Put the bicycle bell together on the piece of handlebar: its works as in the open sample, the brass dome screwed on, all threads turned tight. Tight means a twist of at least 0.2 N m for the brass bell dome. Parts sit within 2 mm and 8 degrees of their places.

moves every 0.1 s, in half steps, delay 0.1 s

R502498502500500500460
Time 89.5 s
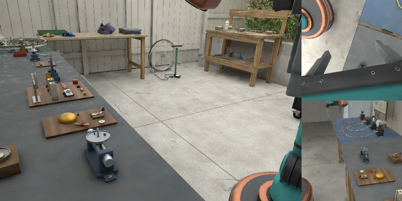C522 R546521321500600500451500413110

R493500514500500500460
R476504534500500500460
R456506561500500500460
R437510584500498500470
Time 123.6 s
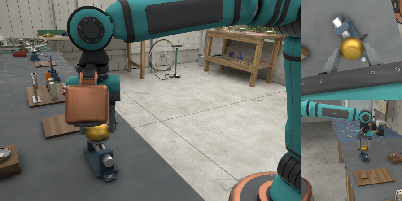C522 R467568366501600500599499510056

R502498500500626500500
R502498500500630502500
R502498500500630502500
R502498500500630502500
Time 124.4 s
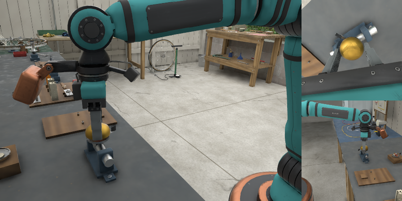C522 R467568366500600499510499400056

R502498500502606500500
R502498500502564500500
hold
hold
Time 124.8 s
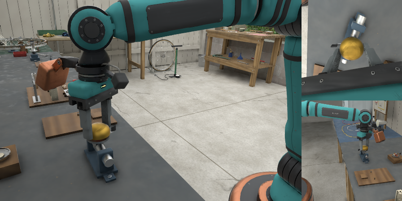C522 R467568366500600500454500411056

hold
R502494500500478500510
R502490500500452500509
R504490502500416502500
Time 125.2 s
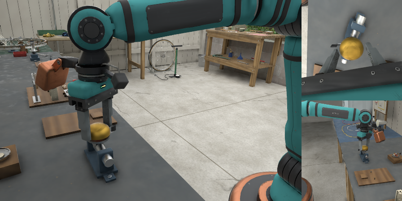C522 R467568366500600500459500409066

R504492502500390502500
R504494502500376500500
R502496502500372500500
R502496502500370500500
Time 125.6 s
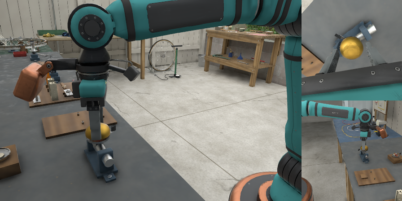C522 R467567366500600500524500403065

R502496502498370500500
R502496500498370500500
R502498500498372500500
R502498500500372500500
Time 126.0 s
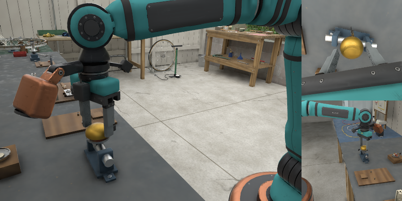C522 R467567366500600500586500450065

R504496502500372500500
R502496502500370500500
R502496502500368500500
R502498500500366500500
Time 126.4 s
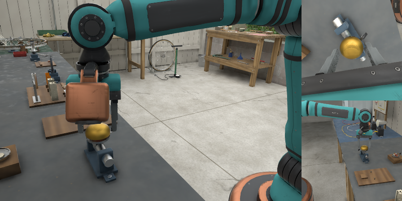C522 R467567366500600500596500527065

R502498500500368498500
R504498500500370498500
R502496502502370500500
R502496502500368500500
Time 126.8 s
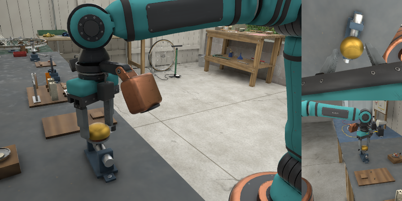C522 R467567366500600500546500589065

R502496500500394500500
R502498500500438500500
hold
hold
